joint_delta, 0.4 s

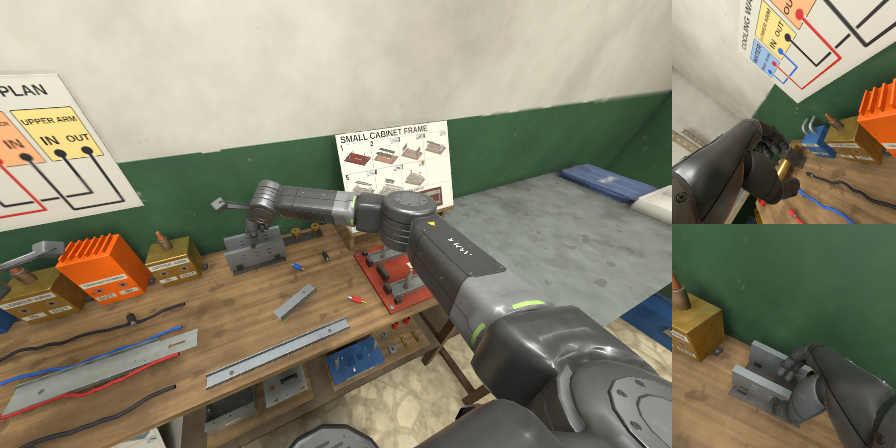R joints 82 14 -87 68 59 -56 66, 628 16 112, -4 27 -96, 100 1 -4, 33, tips 15 23 124, 23 71 126, 7 71 126, -10 40 66, -21 39 59. L joints 73 69 -70 113 17 -99 77, 500 480 242, 22 49 -85, -62 -60 -50, 45, tips 15 -17 124, 21 -76 126, 4 -77 125, -12 -77 122, -28 -79 109. Torso joints 336. Base. Head -22 39. Camera 79 -30 588, 71 -30 -64, -38 -93 1

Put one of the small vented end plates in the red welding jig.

R464497494484469533510499t500500500i500500500r500500500l500500500 L500500500500500500500501t500500500i500500501m500500500r500500500l500500500 B500500500
